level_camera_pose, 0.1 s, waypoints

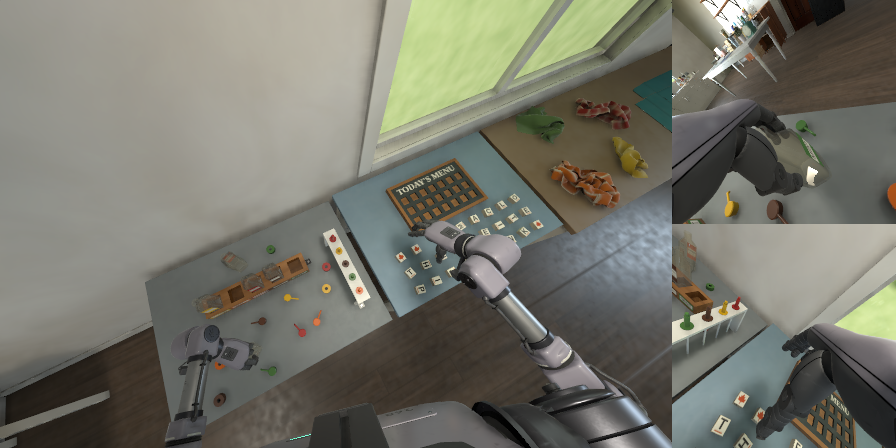R 285 697 197, 0 100 0, -60 0 80, 96, tips 15 -12 123, 26 105 124, 5 106 125, -16 106 122, -40 102 103. L -324 916 -140, 0 100 0, -90 0 44, 53, tips 15 -12 124, 24 -81 125, 5 -80 126, -11 -40 66, -27 -38 59. Base. Camera 1789, 0 93 36, 100 0 0
R571674299500600500440500580096t500500500i500500500m500500500r500500500l500500500 L419729215500600500410500544053t500500500i500500500m500500500r500500500l500500500 B500500500

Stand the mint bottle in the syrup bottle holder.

L419729215500600500410500544037t500496500i500504500m500502500
